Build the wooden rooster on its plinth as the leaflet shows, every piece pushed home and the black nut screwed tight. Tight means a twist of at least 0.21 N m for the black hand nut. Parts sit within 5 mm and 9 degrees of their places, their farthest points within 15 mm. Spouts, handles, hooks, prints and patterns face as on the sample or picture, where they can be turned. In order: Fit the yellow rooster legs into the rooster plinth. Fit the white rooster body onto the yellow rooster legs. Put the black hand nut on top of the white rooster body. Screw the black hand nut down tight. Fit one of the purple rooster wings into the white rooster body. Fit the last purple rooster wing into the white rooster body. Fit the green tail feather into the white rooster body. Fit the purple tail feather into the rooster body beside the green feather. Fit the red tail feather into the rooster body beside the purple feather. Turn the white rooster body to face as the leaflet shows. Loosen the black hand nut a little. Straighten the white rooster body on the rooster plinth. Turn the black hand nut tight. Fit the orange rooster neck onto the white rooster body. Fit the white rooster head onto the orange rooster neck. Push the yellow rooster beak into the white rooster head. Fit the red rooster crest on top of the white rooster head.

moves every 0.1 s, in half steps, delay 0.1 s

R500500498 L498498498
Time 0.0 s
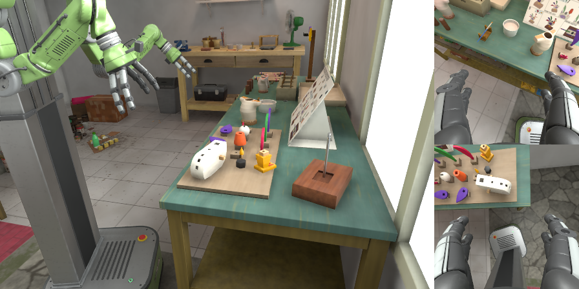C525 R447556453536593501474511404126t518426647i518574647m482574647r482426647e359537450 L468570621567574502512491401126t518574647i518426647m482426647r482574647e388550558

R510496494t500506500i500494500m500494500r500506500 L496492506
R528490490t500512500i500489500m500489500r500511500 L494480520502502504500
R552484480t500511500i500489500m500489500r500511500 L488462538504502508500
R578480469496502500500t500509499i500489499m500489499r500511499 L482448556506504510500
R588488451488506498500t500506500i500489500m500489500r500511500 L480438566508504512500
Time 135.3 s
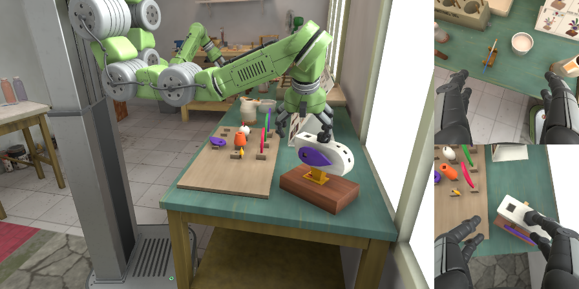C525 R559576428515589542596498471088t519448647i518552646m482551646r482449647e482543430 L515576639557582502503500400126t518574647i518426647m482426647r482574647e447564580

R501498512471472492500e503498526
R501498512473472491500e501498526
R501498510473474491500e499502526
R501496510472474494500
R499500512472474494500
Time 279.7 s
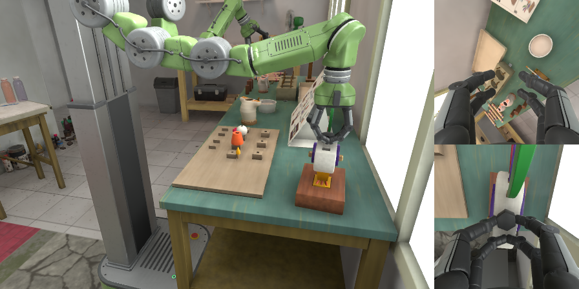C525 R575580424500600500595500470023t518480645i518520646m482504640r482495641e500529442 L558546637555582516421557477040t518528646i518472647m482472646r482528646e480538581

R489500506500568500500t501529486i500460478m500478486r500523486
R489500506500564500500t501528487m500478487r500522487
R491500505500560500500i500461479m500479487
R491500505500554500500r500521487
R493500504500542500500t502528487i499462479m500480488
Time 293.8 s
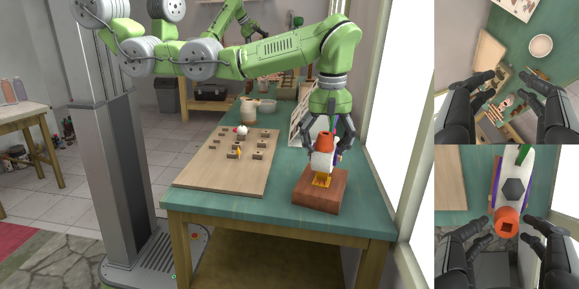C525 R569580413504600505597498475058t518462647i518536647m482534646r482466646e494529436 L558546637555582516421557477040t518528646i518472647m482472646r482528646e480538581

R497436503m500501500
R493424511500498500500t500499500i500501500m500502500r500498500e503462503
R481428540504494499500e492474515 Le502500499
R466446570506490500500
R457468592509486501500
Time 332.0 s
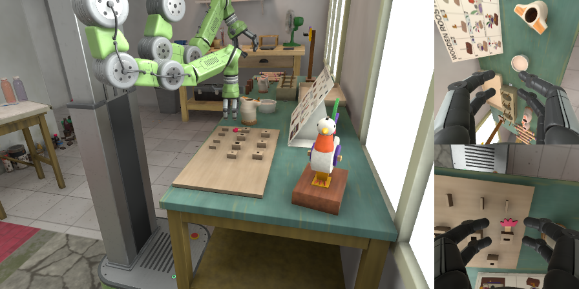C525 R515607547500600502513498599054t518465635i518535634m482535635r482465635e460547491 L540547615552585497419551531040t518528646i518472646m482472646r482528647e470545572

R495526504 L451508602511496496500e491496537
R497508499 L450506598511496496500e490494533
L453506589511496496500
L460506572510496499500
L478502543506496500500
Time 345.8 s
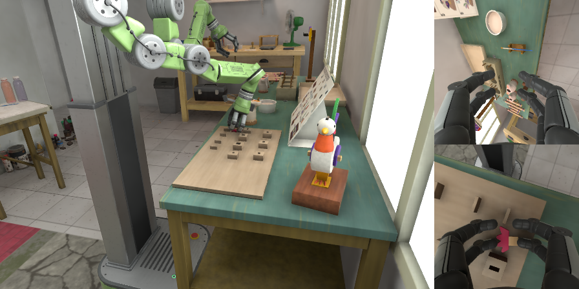C525 R517620547464593497493500600021t518479629i518517628m482525630r482476630e482538502 L521551656556582512420549534040t518528646i518472646m482472646r482528647e466546590

hold
R495504497500500487500
R495506497503500476500e448548475
R491506497502500468500
R491508497503502463500
R491508497503502463500
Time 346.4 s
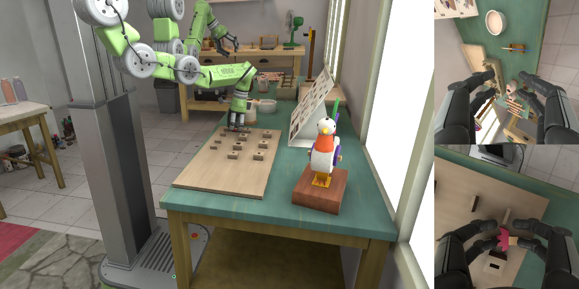C525 R517621547481598498492500600021t518479629i518517628m482525630r482476630e473545498 L521551656556582512420549534040t518528646i518472646m482472646r482528647e466546590

R492508496502500468500
R495506497501500479500
R497502499
R499498498
R499492498
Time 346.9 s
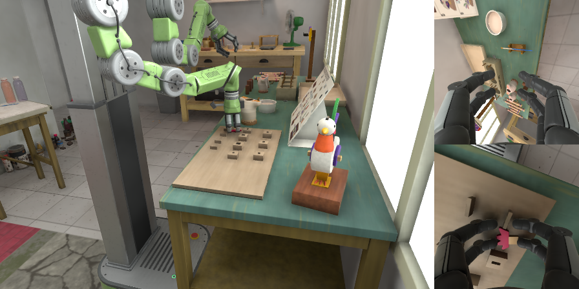C525 R516622546501600500492501600021t518479629i518517628m482525630r482476630e461553492 L521551656556582512420549534040t518528646i518472646m482472646r482528647e466546590

R499484498
R497480499
R497478499
R497478499
R497486499
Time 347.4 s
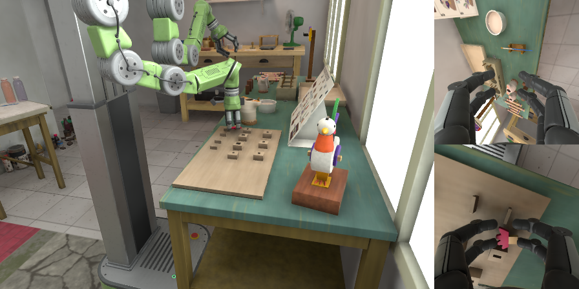C525 R517618546501600500493500600021t518479629i518517628m482525630r482476630e461552492 L521551656556582512420549534040t518528646i518472646m482472646r482528647e466546590

hold
hold
R497480499
R499462496503502501500
R500462487509512508500
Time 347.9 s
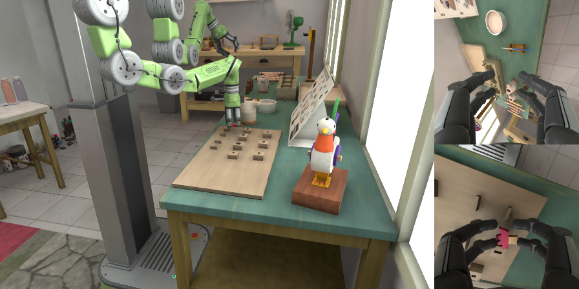C525 R516615546500600500493500600021t518479629i518517628m482525630r482476630e461552492 L521551656556582512420549534040t518528646i518472646m482472646r482528647e466546590

R501474477515520514500
R503484470520526517500
R503490470522528516500
R503494470520528517500
R503494470521526518500
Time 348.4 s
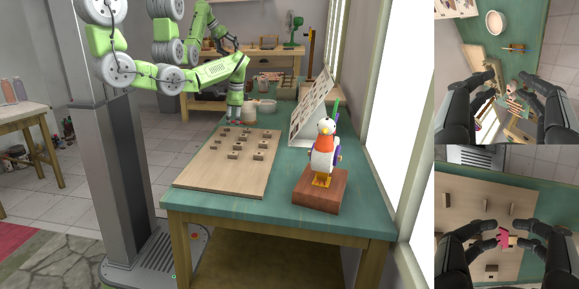C525 R517609541490598516514485598021t518479629i518517628m482525630r482476630e461551485 L521551656556582512420549534040t518528646i518472646m482472646r482528647e466546590

R503492470523528518500
R501494470523528518500
R501494470520528517500
R500494468520526517500
R502492468523528518500
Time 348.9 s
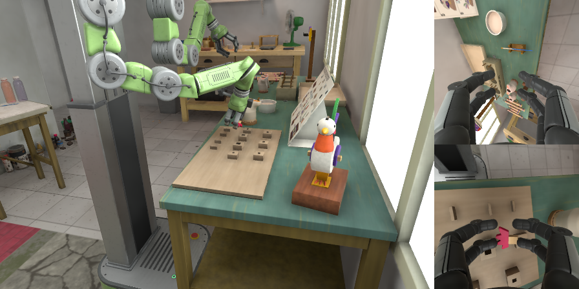C525 R518608534482591538541472587021t518479629i518517628m482525630r482476630e460552476 L521551656556582512420549534040t518528646i518472646m482472646r482528647e467546590

R503492470523528518500
R501494470520528517500
R498496469520526517500
R500494468523526518500
R501494470523528518500
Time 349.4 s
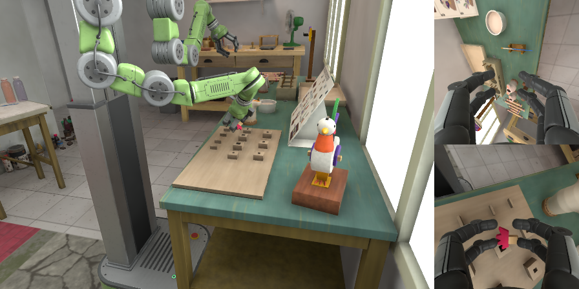C525 R519606527481578559565465567021t518479629i518517628m482525630r482476630e457553469 L521551656556582512420549534040t518528646i518472646m482472646r482528647e467546590

R501494470522528516500
R499494471522528516500
R499494471522526516500
R501494470521528518500
R501494470521528518500
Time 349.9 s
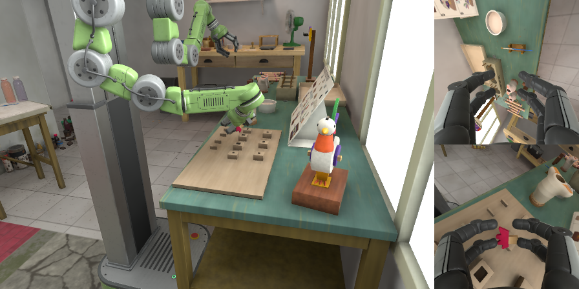C525 R519604520487562578584465541021t518479629i518517628m482525630r482476630e452555463 L521551656556582512420549534040t518528646i518472646m482472646r482528647e467546590

R499496471523528518500
R499496471522526516500
R499496471522526516500
R499494471522528516500
R497494472520528517500
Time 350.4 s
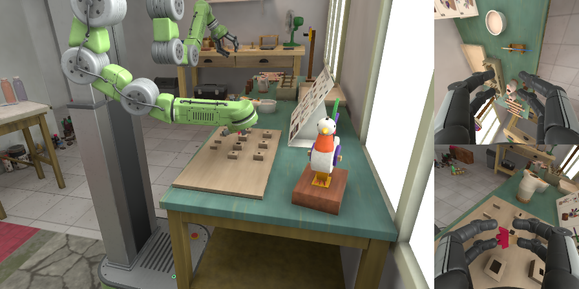C525 R520602513500544590596475513021t518479629i518517628m482525630r482476630e446557459 L521551656556582512420549534040t518528646i518472646m482472646r482528647e467546590

R498496473520526517500
R498498475520524515500
R499500477520522515500
R499500477517522513500
R497504478516520511500
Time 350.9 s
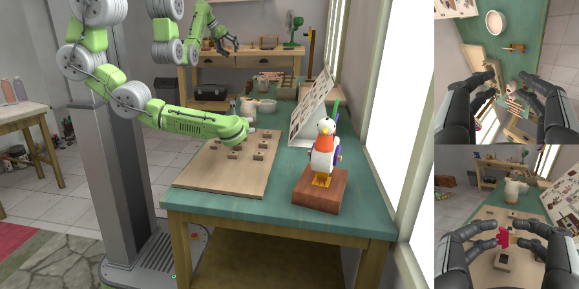C525 R521601506515529594599489487021t518479629i518517628m482525630r482476630e439559458 L521551656556582512420549534040t518528646i518472646m482472646r482528647e467546590

R498508480514518510500
R498518486511514509500
R499524490508510506500
R500518494
R499506498501502502500
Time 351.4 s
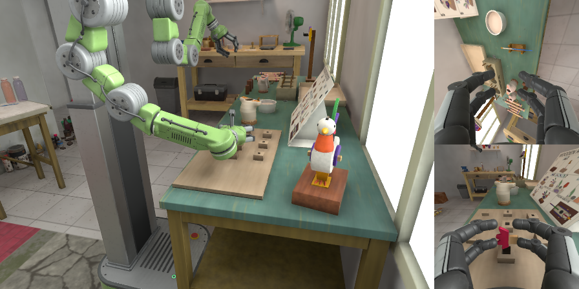C525 R521605502526521594597498474021t518479629i518517628m482525630r482476630e436561458 L521551656556582512420549534040t518528646i518472646m482472646r482528647e467546590

hold
hold
R497500499
hold
R497504497503500497500
R499506496505502496500
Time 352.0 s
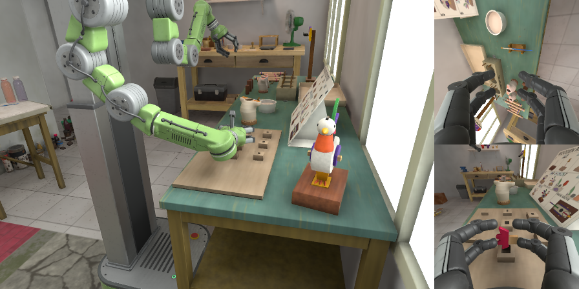C525 R521605503526521594596499474021t518479629i518517628m482525630r482476630e436561458 L521551656556582512420549534040t518528646i518472646m482472646r482528647e467546590

R498508494507502496500
R498510494507502496500
R497514497505500496500
R499516498
R499516498
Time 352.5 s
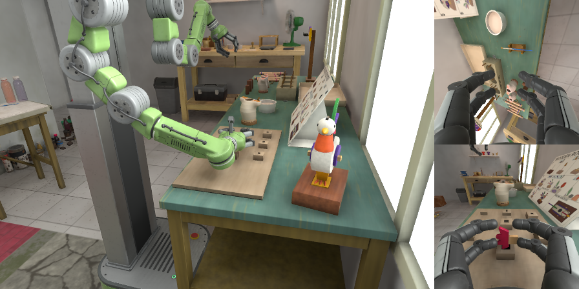C525 R521608502527515595596497473021t518479629i518517628m482525630r482476630e437563458 L521551656556582512420549534040t518528646i518472646m482472646r482528647e467546590

R497514499
R497508499
hold
R497500499t500497500i500504501m500497499r500502499
Rt500493501i500510502m500502500r500497500
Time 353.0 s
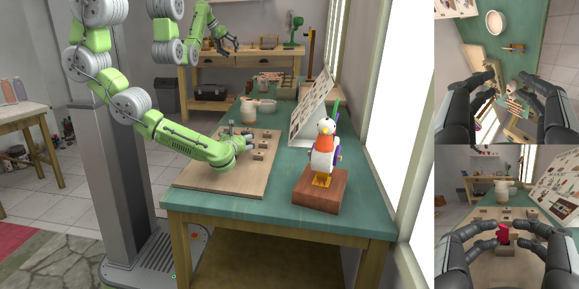C525 R521611502527515595596497473021t518479629i518517628m482525630r482477630e438563457 L521551656556582512420549534040t518528646i518472646m482472646r482528647e467546590

Rt500491501i500514502m500506500r500493500
Rt500492501m500507500r500492500
Rr500494501
Rt500498500m500502500
hold
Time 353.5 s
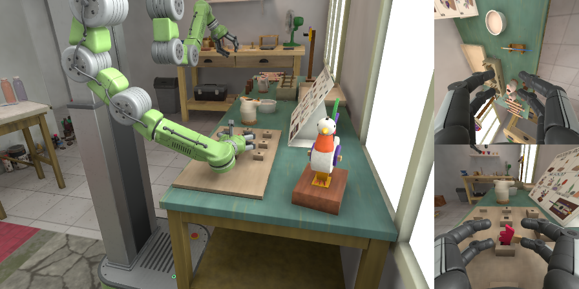C525 R521611502527516595596497473045t518469631i518530630m482531630r482469630e438563458 L521551656556582512420549534040t518528646i518472646m482472646r482528647e467546590

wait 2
R497494484t500499500i500501500m500501500
R496484468
R493466458
R488452458
R488450464
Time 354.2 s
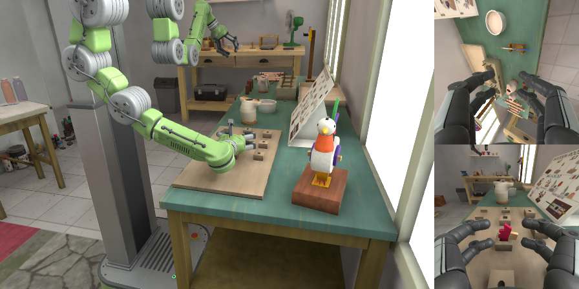C525 R520608497528516595596497473048t518468630i518531630m482532630r482469631e438562457 L521551656556582512420549534040t518528646i518472646m482472646r482528647e467546590

R491458473
R495474485
hold
hold
hold
